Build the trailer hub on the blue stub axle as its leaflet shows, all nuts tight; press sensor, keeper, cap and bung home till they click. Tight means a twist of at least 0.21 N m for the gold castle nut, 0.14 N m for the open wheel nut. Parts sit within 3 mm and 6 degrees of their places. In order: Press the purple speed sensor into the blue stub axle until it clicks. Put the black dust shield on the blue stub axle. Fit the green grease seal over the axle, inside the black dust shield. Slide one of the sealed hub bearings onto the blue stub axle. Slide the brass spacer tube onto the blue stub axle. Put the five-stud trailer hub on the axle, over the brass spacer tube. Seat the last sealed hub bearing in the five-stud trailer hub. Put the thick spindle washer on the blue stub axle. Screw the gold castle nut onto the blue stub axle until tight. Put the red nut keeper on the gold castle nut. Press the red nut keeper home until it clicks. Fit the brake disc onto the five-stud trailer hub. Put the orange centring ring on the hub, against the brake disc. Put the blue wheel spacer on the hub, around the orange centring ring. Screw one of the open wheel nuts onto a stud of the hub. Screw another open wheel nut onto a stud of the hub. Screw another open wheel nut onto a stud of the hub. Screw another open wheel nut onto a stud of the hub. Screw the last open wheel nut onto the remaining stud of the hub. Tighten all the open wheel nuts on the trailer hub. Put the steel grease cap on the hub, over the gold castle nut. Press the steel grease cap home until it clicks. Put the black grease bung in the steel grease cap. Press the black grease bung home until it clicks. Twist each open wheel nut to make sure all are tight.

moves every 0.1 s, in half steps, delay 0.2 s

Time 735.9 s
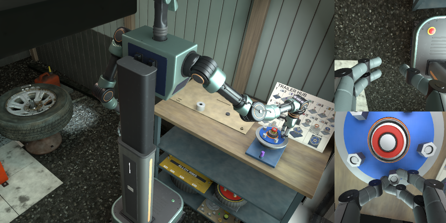C539 R687768539499600501536500593000t500492642i512517647m488495639e616703505 L444848606489599506574512433030t500524645i512477647m488477647e426726563

R496472501m500503501
R496480499t500499501i500499500m500510503
R498490498t500496502i500498501m500513505
Rt500495502m500513505
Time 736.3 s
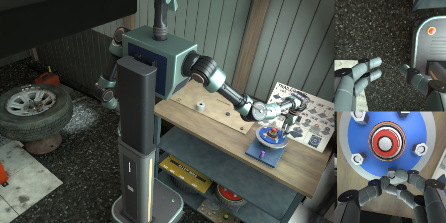C539 R687764540500600500536500593000t500491642i512517646m488498640e616702504 L444848606489599506574512433030t500524645i512477647m488477647e426725563

Rt500496502i500498500m500509504
Rt500497501m500506502
R496492501t500494501i500503500m500508502
R497472503500496500500t500493501i500505500m500508501
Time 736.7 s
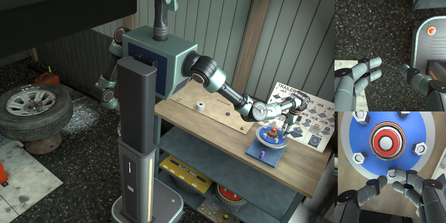C539 R687763540499600500536500593010t500486645i512515647m488511646e616702504 L444848606489599506574512433030t500524645i512477647m488477647e426725563

R497456507500488500500
R498464511500466498500
R497482515500446498500t500499500
R496494519500436500500
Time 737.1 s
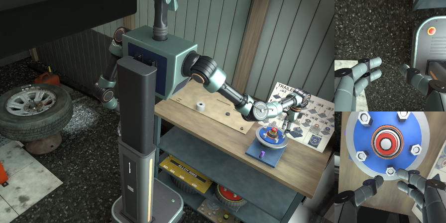C539 R687758541500600500530500595023t500480646i512519647m488519647e617701503 L444848606489599506574512433030t500524645i512477647m488477647e426725563

R497496523500434500500
R495498524500432500500
R493498524500432500500
R493496522500434500500
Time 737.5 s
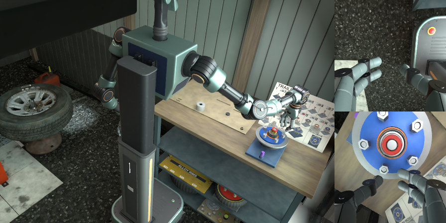C539 R687757545500600500484500599024t500479646i512520647m488520647e617701506 L444848606489599506574512433030t500524645i512477647m488477647e426725563

R490498521500434500500
R490498519500432500500
R488498519500432498500
R486496519500432500500
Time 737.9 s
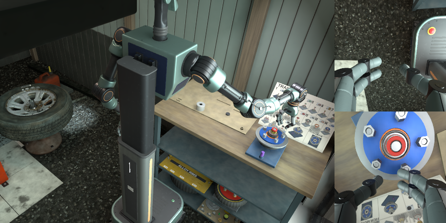C539 R686757550500600500440500580024t500479646i512520647m488520647e617701510 L444848606489599506574512433030t500524645i512477647m488477647e426725563

R484498520500432500500
R485498517500432500500
R483504516500436500500
R486522513500450500500
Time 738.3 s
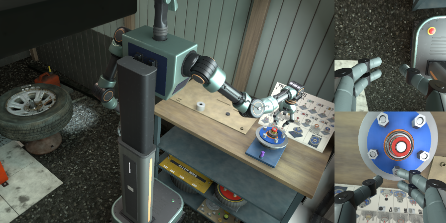C539 R683757554500600500409500542024t500479646i512520647m488520647e616703513 L444848606489599506574512433030t500524645i512477647m488477647e426725563

R490542508500466500500
R493554504500482500500
R496552501
R498532498
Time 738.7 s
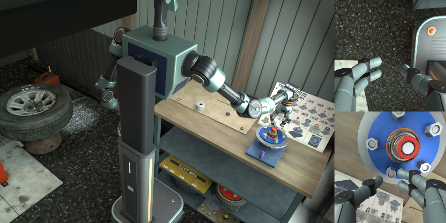C539 R681763557500600499401500510024t500479646i512520647m488520647e614705515 L444848606489599506574512433030t500524645i512477647m488477647e426725563

hold
hold
hold
hold
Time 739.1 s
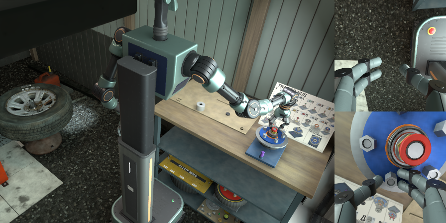C539 R681769557500600499400500509024t500479646i512520647m488520647e613706516 L444848606489599506574512433030t500524645i512477647m488477647e426725563

R500498502
R503498503
R502498502502502500500
hold
hold
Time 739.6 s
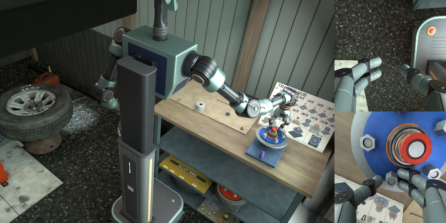C539 R682769557500600499400500510024t500479646i512520647m488520647e613706517 L444848606489599506574512433030t500524645i512477647m488477647e426725563

hold
hold
hold
Rt500505500i500495500m500495500
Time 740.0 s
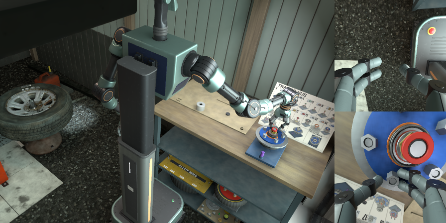C539 R682769557500600500401500510024t500479646i512520647m488520647e613706517 L444848606489599506574512433030t500524645i512477647m488477647e426725563

Rt500506500i500494500
Ri500498500m500495500
Rt500506500i500500499m500494500
Rt500501500i500497499m500499500
Rt500511495i500489496m500492496
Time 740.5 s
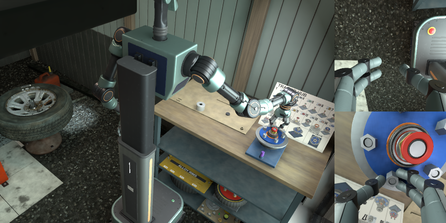C539 R682769557500600500401500510016t500484646i512518647m488516647e613706517 L444848606489599506574512433030t500524645i512477647m488477647e426725563

Rt500524487i500477491m500481491
Rt500527484i500475489m500479490
Rt500524486i500478491m500482492
Rm500483492
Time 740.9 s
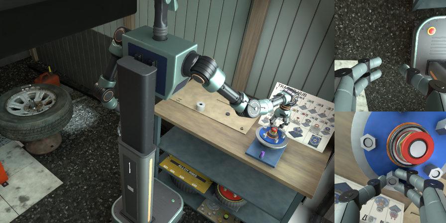C539 R682769557500600500401500510008t500488645i512515646m488512645e613706517 L444848606489599506574512433030t500524645i512477647m488477647e426726563

Rt500524486i500476489m500482491
Rt500524485m500481490
Ri500475488
Rt500525485
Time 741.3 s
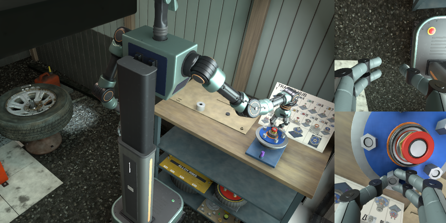C539 R682769557499600500401499510004t500491643i512514646m488509645e613706517 L444848606489599506574512433030t500524645i512477647m488477647e426725563

Rt500524485i500472486
R493500497500500498500t500522487i500471486m500498500
Rt500518489i500473487m500501502
Rt500515492i500475489m500504503
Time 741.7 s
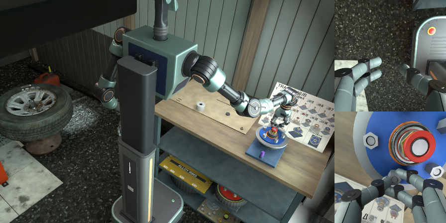C539 R682769557500600500401500510000t500495642i512517647m488492636e614705517 L444848606489599506574512433030t500524645i512477647m488477647e426725563

R493500497t500514492i500477490m500505503
R493496497t500507497i500487496m500505503
R493490497t500499500i500498499m500503501
R495482497t500497500i500502499m500506501
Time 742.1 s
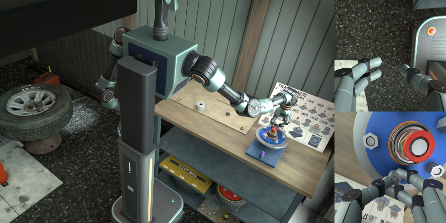C539 R682769557500600500401500510000t500496642i512517648m488493638e613706517 L444848606489599506574512433030t500524645i512477647m488477647e426725563

R495476497t500497500i500502499m500506501
R495474497
R496478499t500497501i500499500m500507503
R498484500t500495502i500496500m500510505
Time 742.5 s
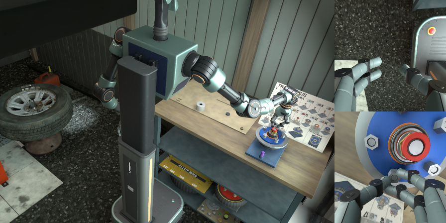C539 R682766557500600500401500510000t500493642i512519647m488498639e613706516 L444848606489599506574512433030t500524645i512477647m488477647e426725563

Rt500495502m500511506
Rt500495502m500509505
R498496498m500506502
Rm500504501
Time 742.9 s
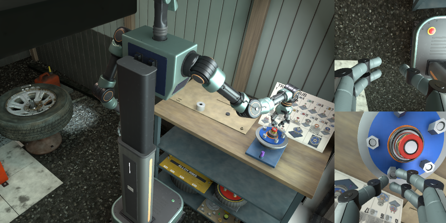C539 R682763557500600500401500510007t500488644i512516647m488507644e614705515 L444848606489599506574512433030t500524645i512477647m488477647e426725563

hold
R498496498t500496501i500503500m500505501
R494478501500502500500t500494500i500505499m500507500
R488456503500508500500i500505500m500506500
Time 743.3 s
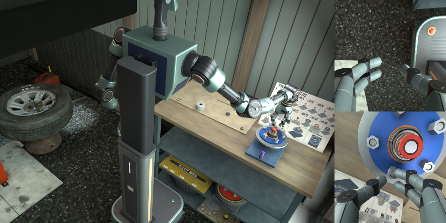C539 R682763557500600500401500510012t500485645i512515647m488513646e614705515 L444848606489599506574512433030t500524645i512477647m488477647e426725563

R482460504500528500500i500503500
R474480504500550500500
R468496505500564500500
R466498505500566500500
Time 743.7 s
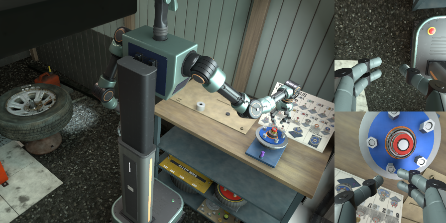C539 R680757558500600500402500519023t500479645i512520647m488520646e614705513 L444848606489599506574512433030t500524645i512477647m488477647e426725563

R466498503500564502500
R467498499500564502500
R466498493500566500500
R467498489500564500500
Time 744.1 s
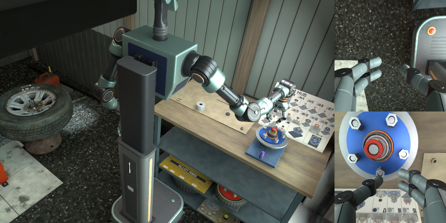C539 R674757559500600500420500560024t500479645i512520647m488520646e612708510 L444848606489599506574512433030t500524645i512477647m488477647e426725563

R468498486500564500500
R470502486500564500500
R477520489500548500500
R484542491500532500500
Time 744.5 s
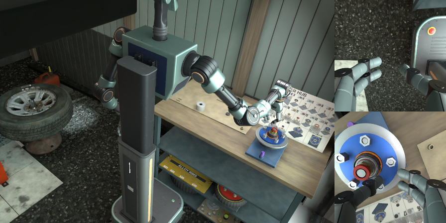C539 R667757557500600500457500590024t500479645i512520647m488520646e610709504 L444848606489599506574512433030t500524645i512477647m488477647e426725563

R489554496500516500500
R494554499
R498532500
hold
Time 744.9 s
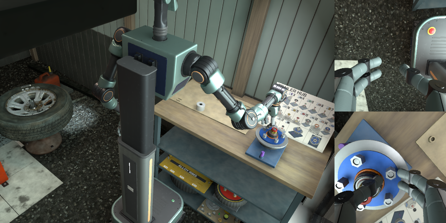C539 R664765555500600499481501598024t500479645i512520647m488520646e606712501 L444848606489599506574512433030t500524645i512477647m488477647e426725563

hold
R499498494
R500498492500502500500
Rt500499501
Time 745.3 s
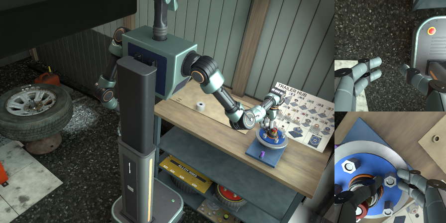C539 R664769555500600499481501598023t500479645i512520647m488520646e605713502 L444848606489599506574512433030t500524645i512477647m488477647e426725563

Rt500498501
Rt500497501
hold
Rt500503501i500496500m500496500
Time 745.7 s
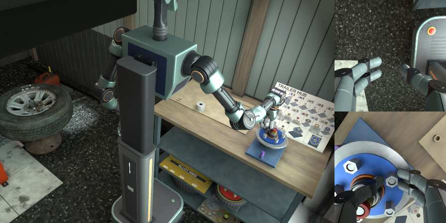C539 R664769555500600499482501598022t500481645i512520647m488520646e605713501 L444849606490599506574512433030t500524645i512477647m488477647e426725563

Rt500504500i500495500m500490500
Rt500505500i500495500m500496500
Rt500506500i500499500m500495500
Rt500504499i500497499m500497499
Rt500514493i500487495m500488495
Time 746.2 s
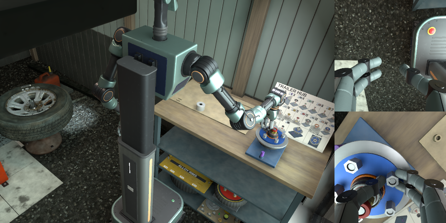C539 R664769555500600499482501598014t500485645i512517647m488515647e605713501 L444848606489599506574512433030t500524645i512477647m488477647e426725563

Rt500524485i500479490m500480490
hold
Rt500520489i500481492m500482492
hold
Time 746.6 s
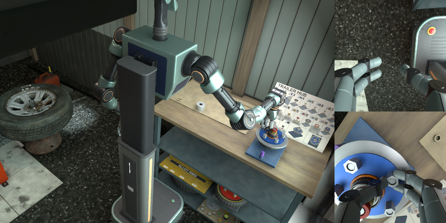C539 R664769555500600500482500598004t500491643i512513645m488511645e605713501 L444848606489599506574512433030t500524645i512477647m488477647e426726563

R498498498500500500500
Rt500521488i500477490m500484492
Rt500518489i500473487m500492495
Rt500517490i500471486m500496498
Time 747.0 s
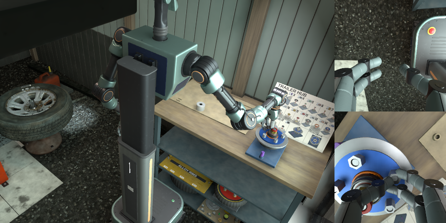C539 R665768554500600500482500598000t500498639i512518648m488496639e606712500 L444848606489599506574512433030t500524645i512477647m488477647e426725563

hold
Rt500513493i500473488m500500501
Rt500511495i500476489m500502502
Rt500509496i500477490m500504502
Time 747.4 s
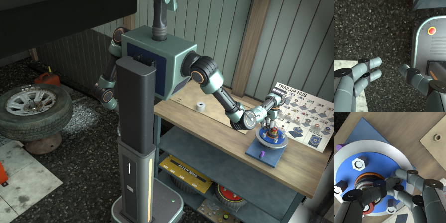C539 R664767554501600500482500598000t500500639i512517648m488492637e606712500 L444848606490599506574512433030t500524645i512477647m488477647e426726563

Rt500505498i500489495m500505503
R496504511t500501500i500496498m500506503
R496494511t500492504i500506502m500512505
R496486511t500485507i500512505m500518507
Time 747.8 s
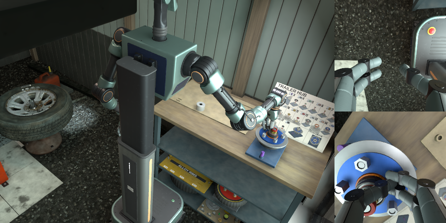C539 R664768553500600499483501598000t500502638i512501641m488495639e606712500 L444848605490599506574512433030t500524645i512477647m488477647e426726563

R496480509t500483507i500513505m500519507
R497476507
R496480501
R498484498
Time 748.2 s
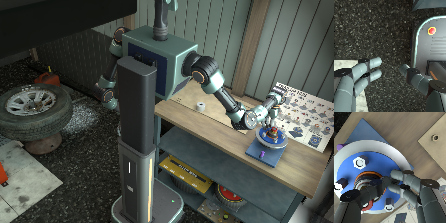C539 R664765555500600500482500598003t500489644i512511646m488508645e606712500 L444848606489599506574512434030t500524645i512477647m488477647e426726563

R498492498
hold
hold
R498498502500480500500t500495500i500506500m500506500
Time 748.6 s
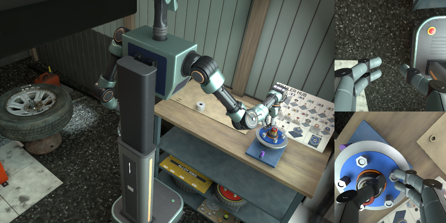C539 R664763554500600500482500598013t500484646i512514647m488514646e607711500 L444848606489599506574512433030t500524645i512477647m488477647e426725563

R498496502500460500500
R498494502500446500500
R500492502500440500500t500498500
R500492502500434500500
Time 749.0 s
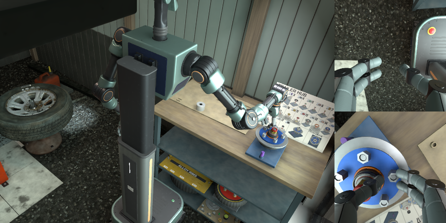C539 R664763555500600500465500593021t500480646i512519647m488519646e607711500 L444848606489599506574512433030t500524645i512477647m488477647e426725563

R500494502500434500500
R498494502500434500500
R498494502502434500500
R499494504502434500500
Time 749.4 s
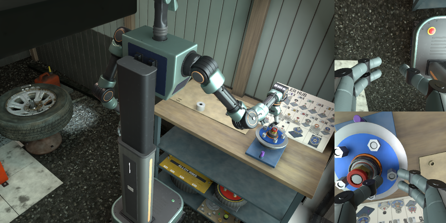C539 R665762555500600500426500567024t500479646i512520647m488520646e608711501 L444848606489599506574512433030t500524645i512477647m488477647e426725563

R500494502500434500500
R500494502500432500500
R500498502500432500500
R499506504500440500500
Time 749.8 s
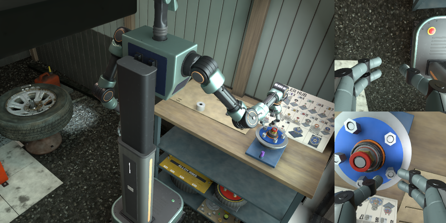C539 R665761556499600500403499525024t500479646i512520647m488520646e608711502 L444848606489599506574512433030t500524645i512477647m488477647e426725563

R498516502500450498500
R498532500500470498500
R498542498
R498530498
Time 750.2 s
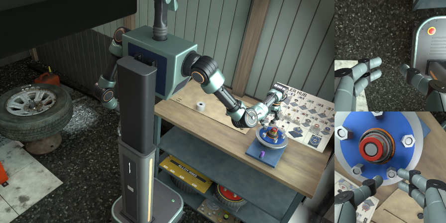C539 R665764557500600500401500485024t500479646i512520647m488520646e607711503 L444848606489599506574512433030t500524645i512477647m488477647e426725563

hold
hold
R498498498
Rt500505500i500496500m500496500
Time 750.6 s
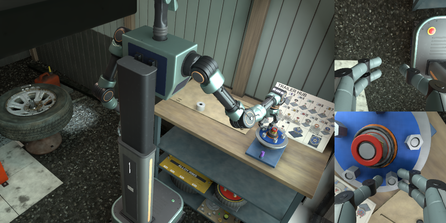C539 R665769557500600500401500483024t500479646i512520647m488520646e606713504 L444848606489599506574512433030t500524645i512477647m488477647e426725563

Ri500495500m500490500
Rt500506500i500495500m500495500
Rt500506500i500495500m500495500
Rt500503500i500499500m500499500
Rt500514494i500489496m500488496
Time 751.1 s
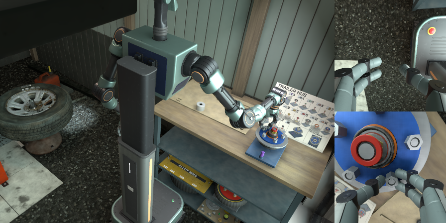C539 R665769557500600500401500483014t500484646i512516647m488514647e606713504 L444848606489599506574512433030t500524645i512477647m488477647e426725563

Rt500526485i500479490m500478490
Rt500533478i500473486m500473486
Rt500529481i500476488m500476487
Rt500527483m500477488
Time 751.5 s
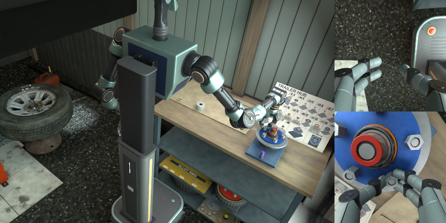C539 R665769557500600500401500483005t500489644i512512646m488510646e606713504 L444848606489599506574512433030t500524645i512477647m488477647e426726563

Rt500521488m500496497
Rt500515492m500504503
Rt500509496i500472488m500507505
Rt500482511i500511506m500523511
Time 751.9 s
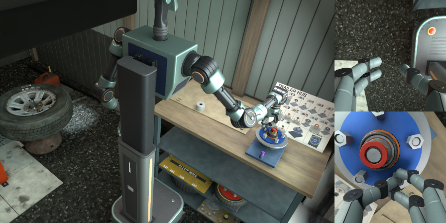C539 R667768555501600499401501483000t500503636i512508644m488487634e607712504 L444848606489599506574512433030t500524645i512477647m488477647e426725563

R491502506t500476514
Rt500480511i500517509m500516507
Rt500491504i500516507
Rt500499500i500516506
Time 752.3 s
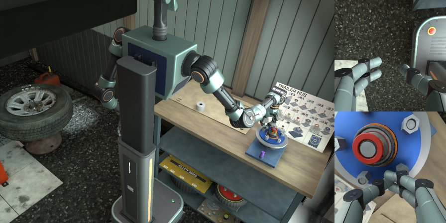C539 R666769557500600499401500483000t500493644i512499642m488506645e606713505 L444849606490599506574512433030t500524645i512477647m488477647e426726563

R498498498i500515505
Ri500516505
Ri500516505
R493502497i500515505
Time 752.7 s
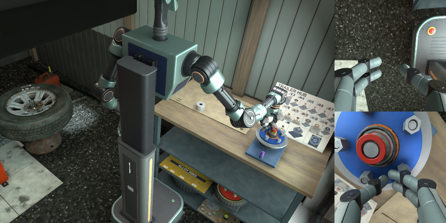C539 R666768557500600500401500483002t500489646i512506645m488510646e606713505 L444848606489599506574512433030t500524645i512477647m488477647e426725563

Ri500515505
Ri500515505
R491506496i500516505
R489510494i500514505
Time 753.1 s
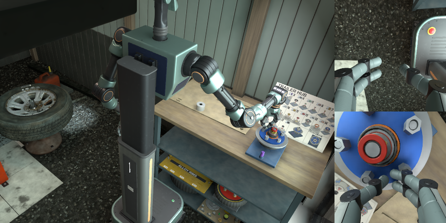C539 R666768557500600500401500483003t500489645i512508645m488510646e606713505 L444848606489599506574512433030t500524645i512477647m488477647e426725563

R486514493i500515505
R487514495
Ri500518505
Ri500520506
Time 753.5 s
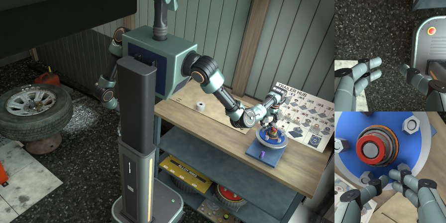C539 R666768557501600500401501483001t500489645i512505645m488510646e606713504 L444849606489599506574512433030t500524645i512477647m488477647e426725563

Ri500519506
Ri500518506
Ri500519506
R491506496t500495500i500525506m500505500
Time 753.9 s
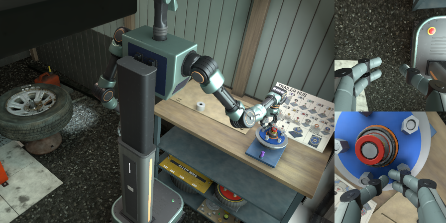C539 R666768557501600499401501483001t500489645i512505645m488510646e606713504 L444848606489599506574512433030t500524645i512477647m488477647e426726563

R491498496i500527506
R491492496i500529505
R489486498i500527504
R487482499i500522504
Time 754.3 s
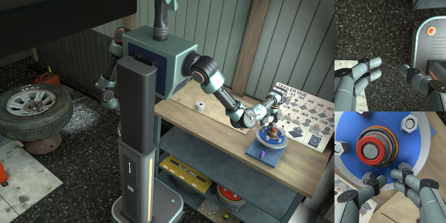C539 R666767557501600499401500483010t500485645i512510646m488514646e606713504 L444848606489599506574512433030t500524645i512477647m488477647e426726563

R487478499
R489480496
Ri500511502
Ri500490498
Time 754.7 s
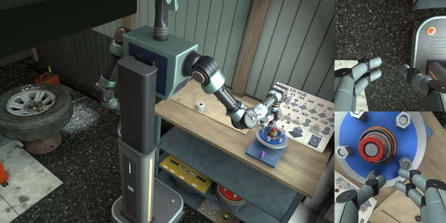C539 R665764557500600500401500483019t500484645i512527649m488515646e607712503 L444848606489599506574512433030t500524645i512477647m488477647e426725563

Ri500484497
Ri500485497
R498498500
R496492499t500495500i500501499m500505500
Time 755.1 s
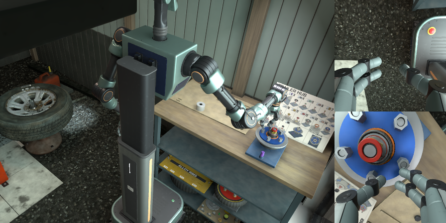C539 R665764556500600500401500483016t500484645i512520648m488515646e607712502 L444848606489599506574512433030t500524645i512477647m488477647e426725563

R493470495502502500500t500493500i500505499m500507500
R489452486502508500500i500505500
R474462456500528500500
R463482426500548500500
